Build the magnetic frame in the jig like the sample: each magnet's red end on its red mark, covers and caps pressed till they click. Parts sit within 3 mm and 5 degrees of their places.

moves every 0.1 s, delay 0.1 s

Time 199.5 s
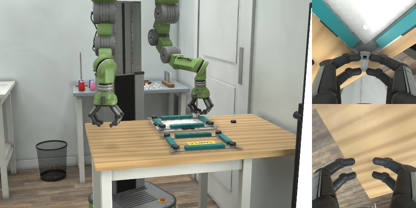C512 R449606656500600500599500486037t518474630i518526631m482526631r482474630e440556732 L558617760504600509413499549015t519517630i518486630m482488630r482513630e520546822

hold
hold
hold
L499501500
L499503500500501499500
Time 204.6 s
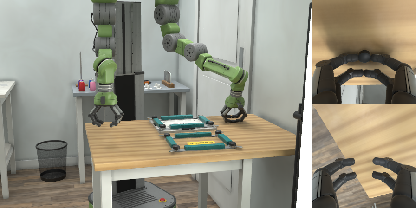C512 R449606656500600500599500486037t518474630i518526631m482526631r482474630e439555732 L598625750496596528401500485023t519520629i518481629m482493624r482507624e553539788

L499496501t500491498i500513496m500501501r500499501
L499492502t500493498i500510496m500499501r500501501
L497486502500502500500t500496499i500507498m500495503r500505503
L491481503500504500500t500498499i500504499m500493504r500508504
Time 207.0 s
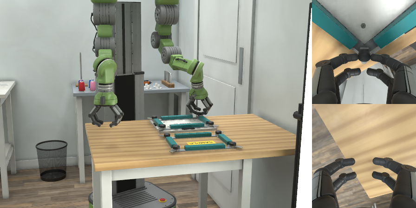C512 R449606656500600500599500486037t518474630i518526631m482526631r482474630e440556732 L558616760515596524415500553024t519520631i518480631m482486629r482514629e521546816

L500504502
L500503501
L500502501
L500501501
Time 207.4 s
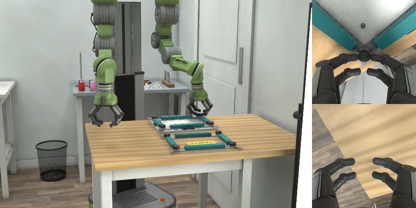C512 R449606656500600500599500486037t518474630i518526631m482526631r482474630e440556732 L558618760515596524415500552024t519520631i518480631m482486629r482514629e521546816

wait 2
L500501501t500499499i500502499
Lt500501500i500501500
Li500499500m500499500r500501500
Lt500502500i500498500m500498500r500502500
L500498502t500502500i500497500m500497500r500503500
L500494501t500503500i500497500m500496500r500504500
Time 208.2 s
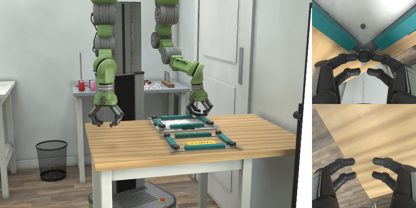C512 R449606656500600500599500486037t518474630i518526631m482526631r482474630e440556732 L558618760514596524415500553027t519522631i518479631m482485629r482515629e521546816

L500491501t500505500i500494500m500491501r500509501
L500489501t500504500i500496500r500509501
L500489501t500502500i500498500m500493501
L500491501
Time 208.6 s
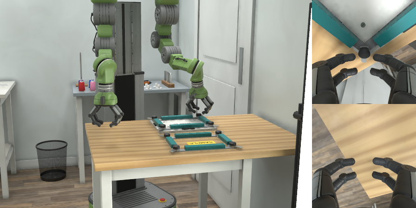C512 R449606656500600500599500486037t518474630i518526631m482526631r482474630e440556732 L558614760515596523415500553037t519526631i518474631m482477630r482523630e521545817

L500494501
L500496501
hold
hold
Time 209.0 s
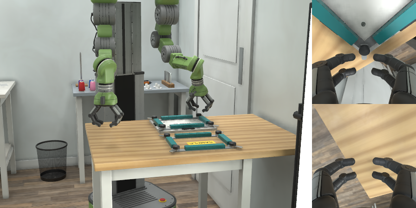C512 R449606656500600500599500486037t518474630i518526631m482526631r482474630e440556732 L558612760515596523415500553037t519526631i518474631m482474630r482525630e521544817

hold
Re500493501 L497499501t500493500i500505500m500504500r500495500e499494500
L491499499498500501500e498495502
L477499495496500502500i500505500m500504500e495498506
L463499492494500503500i500505500m500504500r500495500e492504510
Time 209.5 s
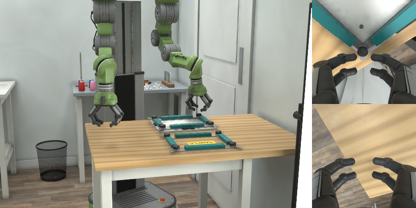C512 R449606656500600500599500486037t518474630i518526631m482526631r482474630e440554732 L555612759514597522415500552027t519521631i518478631m482477630r482522630e521542817

L453498489492500505500i500505500m500504500r500495500e491504512
L449500489491500506500t500499500i500505500m500504500e492502512
L458504490493500505500t500498500i500505500m500504500r500495500e495502508
L471509493495500504500t500497500i500505500m500504500r500495500
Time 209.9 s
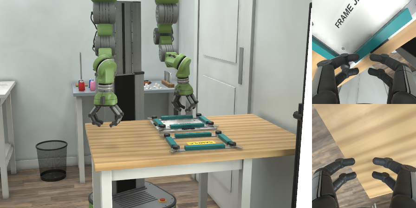C512 R449606656500600500599500486037t518474630i518526631m482526631r482474630e440555732 L535612754508599511415501553020t519519631i518483631m482482630r482517630e517544822

L485511497t500496500i500505500m500504500
L495509499t500496500i500505500m500504501r500495500
L499510501t500496500m500504501
L500510502t500496500m500504500
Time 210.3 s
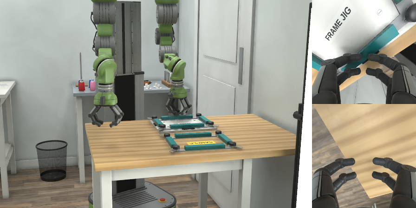C512 R449606656500600500599500486037t518474630i518526631m482526631r482474630e440555732 L529617752505600508415500553010t519515631i518489631m482486631r482512630e516545823

L500512501499500500500t500496500
L500516502t500497498i500507497m500507496r500493496
L500517503t500493496i500514493m500514491r500486491
L501517503t500491496i500517491m500517488r500482488
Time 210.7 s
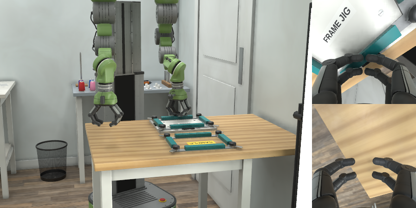C512 R449606657500600500599500486037t518474630i518526631m482526631r482474630e440555732 L529619752505600506415501553004t519510627i518491628m482490630r482509630e516546823

L501511503t500493499i500512495m500513492r500487492
L501505504t500495501i500509498m500511493r500488493
L501496504i500508499m500510495r500490495
L500488503t500496501i500507499r500492496
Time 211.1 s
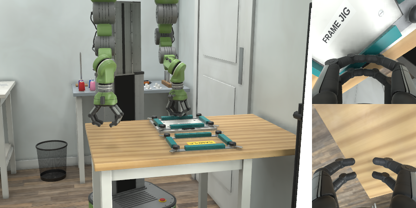C512 R449606656500600500599500486037t518474630i518526631m482526631r482474630e440555732 L529619752504600506415501553000t519508626i518497625m482493627r482504627e516547824

L494485501t500496500i500504498m500508497r500494497
L484486499t500502503i500493503m500497503r500506503
L468492495
L455497490
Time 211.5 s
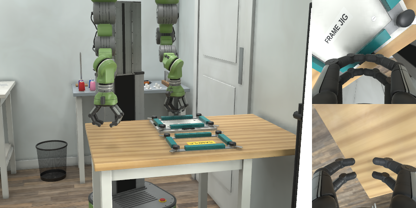C512 R449606656500600500599500486037t518474630i518526631m482526631r482474630e440555732 L525614751505600507415501553000t519509629i518494629m482493629r482507629e516544824

L463500491m500498501r500502501
L484500496i500499501
L497500500
hold
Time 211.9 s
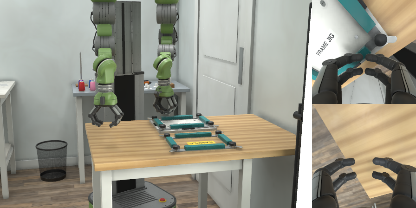C512 R449606656500600500599500486037t518474630i518526631m482526631r482474630e440555732 L512614748506600508415501553004t519510630i518490630m482490631r482510630e514543820

L501499502500500500500
L500498501
L500497501
L500495501e500503501
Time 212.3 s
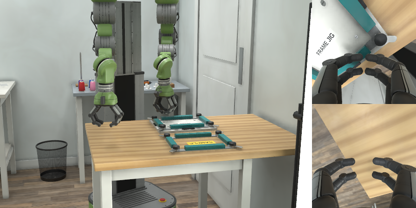C512 R449606656500600500599500486037t518474630i518526631m482526631r482474630e440555732 L512613748506600508415501553004t519510630i518490631m482490631r482510630e514543820

Re500501499 L500494501e500505501
L500494501
L500494501
L500496502
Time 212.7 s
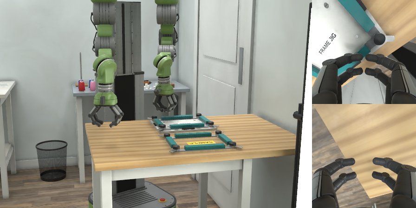C512 R449606656500600500599500486037t518474630i518526631m482526631r482474630e440555732 L512611748506600508415501553004t519510630i518490631m482490631r482510630e514544820

L501498502
hold
hold
L500499501
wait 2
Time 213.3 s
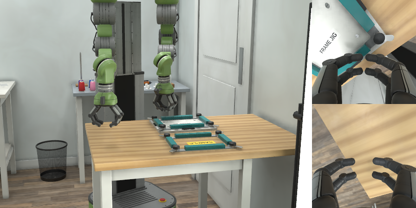C512 R449606656500600500599500486037t518474630i518526631m482526631r482474630e440555732 L512610748506600508415501553004t519510630i518490631m482490631r482510630e514543820

hold
Re500493501 L495500500e499494498
L489500499e498494497
L481499498499500501500e497498495
L476502498
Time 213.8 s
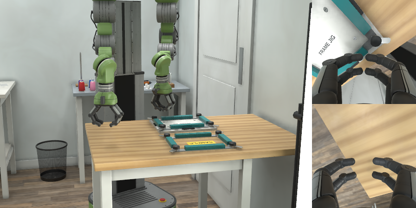C512 R449606656500600500599500486037t518474630i518526631m482526631r482474630e440553732 L509610747506600508415501552004t519510630i518490631m482490631r482510630e514542819

L478508497
L485516498
L492516500
L498513500
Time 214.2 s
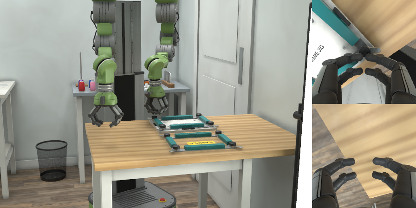C512 R449606656500600500599500486037t518474630i518526631m482526631r482474630e440554732 L501615746505600508415501553004t519510630i518490631m482490631r482510630e512543817

L500513501
L500516502
L501518503t500501503
L501517503t500501503i500500503m500502499r500498499
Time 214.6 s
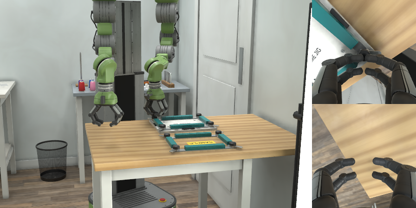C512 R449606657500600500599500486037t518474630i518526631m482526631r482474630e440554732 L501617745504600505415501553002t519509627i518491627m482490631r482510630e512544816

L501513503t500499502i500504501m500506496r500494496
L501508503t500496500i500508498m500511493r500489493
L501499503t500494499i500511496m500512492r500488492
L502490502t500495500i500509498m500510494r500490495
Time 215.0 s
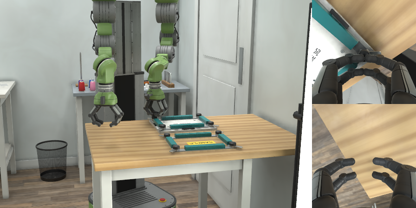C512 R449606656500600500599500486037t518474630i518526631m482526631r482474630e440554732 L500617745504600505415501553000t518507626i518494625m482494628r482506628e512545817

L503487493i500506499m500507496r500493497
L505490483t500503504i500495504m500496503r500504503
L508496469
L511499458m500496502
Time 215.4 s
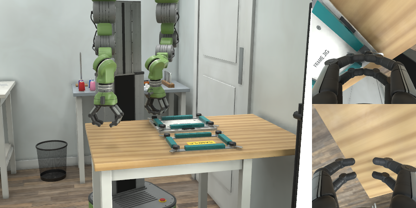C512 R449606656500600500599500486037t518474630i518526631m482526631r482474630e439554732 L502614740505600507415500553000t518508629i518493629m482493629r482507629e512543813

L510503460
L507508471t500501500
L504511486
L502511498
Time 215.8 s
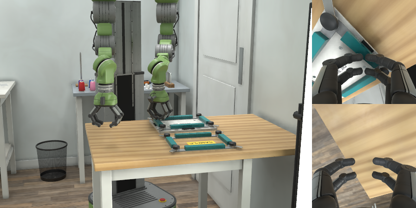C512 R449606656500600500599500486037t518474630i518526631m482526631r482474630e440554732 L506616725505600508415500553004t519510631i518490630m482490631r482509630e511541797

L500512503
L500515503
L500517503i500500502
L500517503t500502503i500498503m500501500
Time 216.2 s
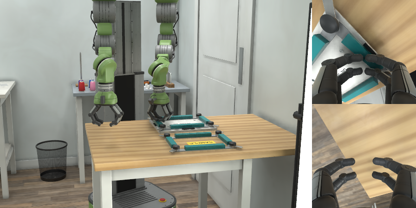C512 R449606657500600500599500486037t518474630i518526631m482526631r482474630e440554732 L506619724505600505415501553004t518510628i518490628m482490631r482509630e511543796

L500513503t500499502i500502501m500505498r500496498
L500508504t500497501i500506499m500509495r500492496
L500499504t500494499i500510496m500512492r500488492
L501490502i500509497m500509494r500490494
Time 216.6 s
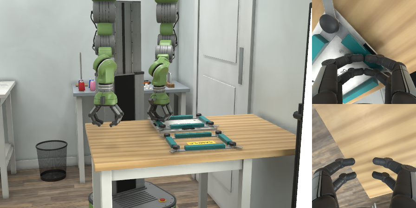C512 R449606657500600500599500486037t518474630i518526631m482526631r482474630e440554732 L506619724504600505415501553002t518509627i518491627m482493629r482507629e511543796

L503485493t500497500i500505499m500507496r500493496
L504485484t500503503i500495504m500496502r500504502
L508492469
L511497457
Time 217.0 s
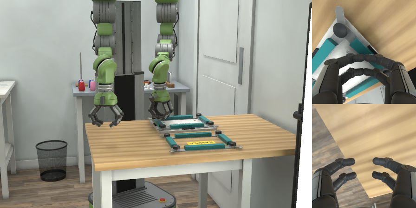C512 R449606656500600500599500486037t518474630i518526631m482526631r482474630e439554732 L507614719505600507415500553000t518508629i518493629m482493629r482507629e511540792

L510501460i500498501
L507504472
L504507487
L502509498
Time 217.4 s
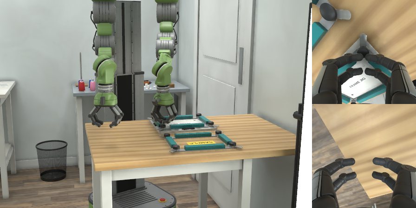C512 R449606656500600500599500486037t518474630i518526631m482526631r482474630e439554732 L511615703505600508415500553004t518510630i518490630m482490630r482510630e512534775

L500512503
L500516504t500501501
L500517503t500501502i500500502
L500517503t500502503i500498502m500501500
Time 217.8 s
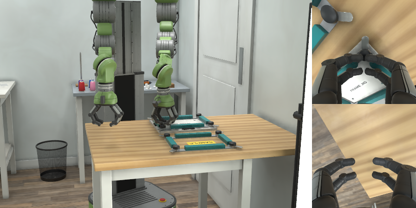C512 R449606657500600500599500486037t518474630i518526631m482526631r482474630e440554732 L511617703505600505415501553003t518509627i518490628m482490630r482510630e512535773

L500513504t500500502i500502501m500504498r500496498
L500508504t500497501i500505499m500508495r500492495
L500498504t500494500i500510497m500512493r500488493e499501501
L501490505e500500502
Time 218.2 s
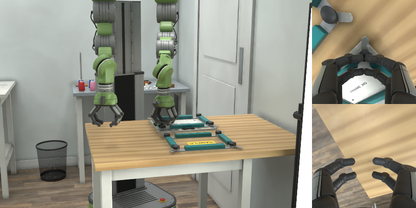C512 R449606656500600500599500486037t518474630i518526631m482526631r482474630e440554732 L511618703504600506415501553000t518508626i518493626m482494628r482506628e512535774

L507487505i500506498m500507496r500493496
L515489507t500504503i500496504m500496503r500504503
L532495511i500496503m500496502
L546498513m500496502
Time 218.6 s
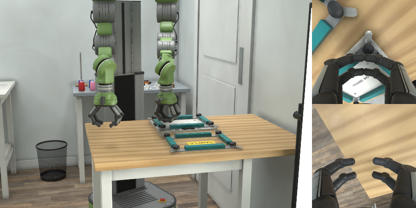C512 R449606656500600500599500486037t518474630i518526631m482526631r482474630e439554732 L514614704505600507415500553000t518507629i518494628m482494629r482506628e513535776

L551500514
L548501512
L535505509
L520509506
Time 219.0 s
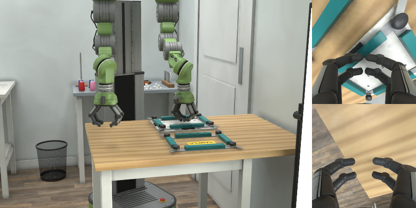C512 R450606656500600500599500486037t518474630i518526631m482526631r482474630e439554732 L536614709504600507415500553003t518510631i518491630m482490630r482510631e522537780

L508510504
L502510502
L500513502
L500516502
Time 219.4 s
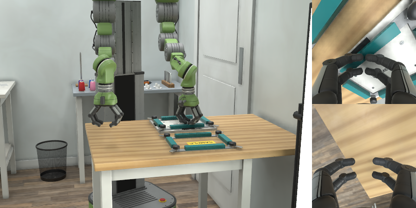C512 R449606656500600500599500486037t518474630i518526631m482526631r482474630e439554732 L540618710505600507415501553003t518509629i518491629m482490630r482510631e524539780

L500517503i500499502
L500517503t500502503i500498503m500501500r500499499
L500513503t500500502i500501501m500504498r500496497
L499508503t500497501i500504500m500507496r500492496
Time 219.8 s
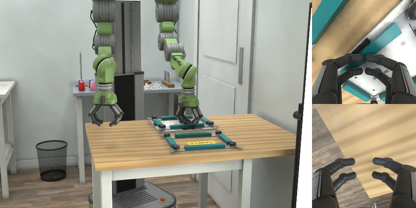C512 R449606657500600500599500486037t518474630i518526631m482526631r482474630e440553732 L540619710504600504415501553003t518510627i518491627m482491630r482510631e524539780

L499499503t500494500i500508498m500510494r500489494
L499490503i500508498m500509495
L500489503m500507496r500494496
Lt500503503i500495503m500496502r500504502
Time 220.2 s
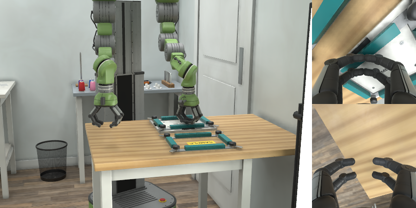C512 R449607656500600500599500486037t518474630i518526631m482526631r482474630e440554732 L540617710505600507415500553000t518507628i518495628m482494629r482506628e524539781

hold
Lt500503502
L501498501i500498501
L507495502
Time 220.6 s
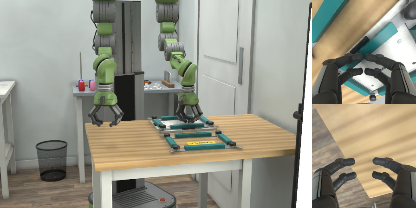C512 R449606656500600500599500486037t518474630i518526631m482526631r482474630e439554732 L540616711505600507415501553003t518510631i518490630m482490630r482509630e524538781

L515492504
L531494509
L546497513
L552499515
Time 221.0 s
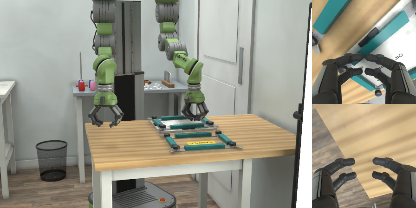C512 R449606656500600500599500486037t518474630i518526631m482526631r482474630e439554732 L549614713505600507415500553004t518510631i518490630m482490630r482509630e527538782

L549500513e521502501
L535502509500500500500e516502499
Re500500498 L520504506e510502498
L508507503
